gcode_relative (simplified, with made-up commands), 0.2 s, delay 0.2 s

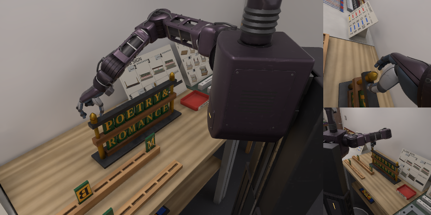R 519 -142 245, 0 1 -100, 99 17 0, 48, tips 12 9 104, 20 70 106, 5 70 105, -8 34 55, -18 33 50. Base. Camera 187 470 729, 10 -81 -58, -99 -12 -1

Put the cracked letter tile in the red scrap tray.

G91 G1 X0.5 Y-0.2 Z0.6 A0.0 B0.0 C0.0 S47.6
